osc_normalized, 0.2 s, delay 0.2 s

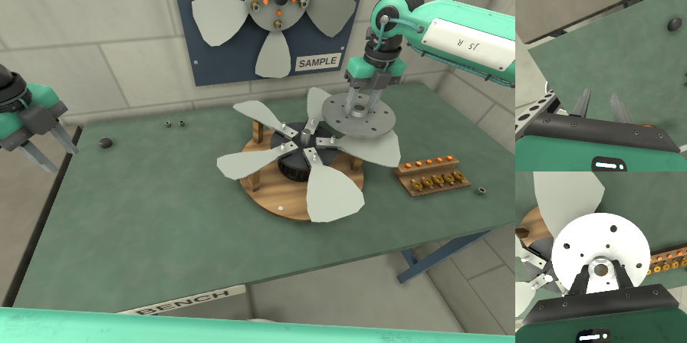R 656 -231 174, 0 0 -100, 15 -99 0, 45. L 423 394 205, 0 0 -100, 97 -25 0, 40. Base. Head 3 50. Camera 133 4 532, 64 3 -77, 5 -100 0

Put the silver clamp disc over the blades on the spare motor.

[-0.021, 0.025, -0.042, 0.000, 0.000, 0.000, 0.36, 0.000, 0.002, -0.001, 0.000, 0.000, 0.000, 0.28, 0.000, 0.000, 0.000, 0.000, 0.000]
